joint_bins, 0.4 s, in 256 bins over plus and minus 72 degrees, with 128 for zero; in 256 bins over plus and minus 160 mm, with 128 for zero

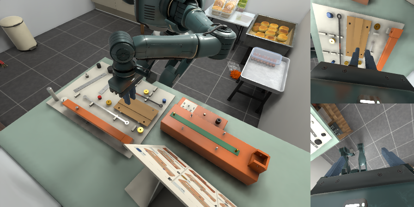R joints 147 48 -115 109 -50 98 -125, 357 -214 268, 0 0 -100, 0 -100 0, 110. L joints 106 64 -97 89 -83 97 -49, 475 388 114, -1 -1 -100, 96 28 -1, 18. Torso joints 248. Base. Camera 649 726 561, -41 -46 -79, -77 64 2

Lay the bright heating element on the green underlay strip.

128 128 128 128 128 128 128 255 120 105 129 116 127 121 139 42 128 128 128 128
